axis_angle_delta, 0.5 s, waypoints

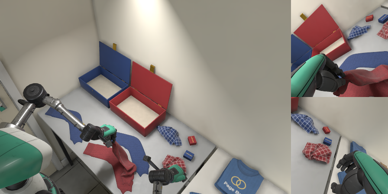R 531 -339 156, 0 0 -100, 99 -17 0, 40, tips 15 19 124, 21 74 125, 4 74 125, -13 74 122, -28 77 109. L 469 18 179, 0 1 -100, -99 -12 0, 0, tips 15 -38 125, 22 -52 126, 1 -50 126, -12 -47 122, -28 -49 109. Base. Camera 116 -561 1205, 50 47 -73, 67 -74 -1

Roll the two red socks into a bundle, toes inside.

right position: 0.0 0.0 0.1; gripper: 4.0; thumb: -0.1 -0.1 0.0; index: 0.0 0.1 0.0; middle: 0.0 0.0 -0.1; ring: 0.0 0.0 0.0; little: 0.0 0.0 0.0
left position: 0.0 3.3 -2.8; rotation: -0.24 -0.01 0.97 0.5; thumb: 0.4 -3.6 -1.9; index: -0.3 2.1 -1.0; middle: 0.3 1.0 -0.5; ring: 0.0 -0.1 0.0; little: 0.0 -0.1 0.0
base: 0.0 0.0 0.0
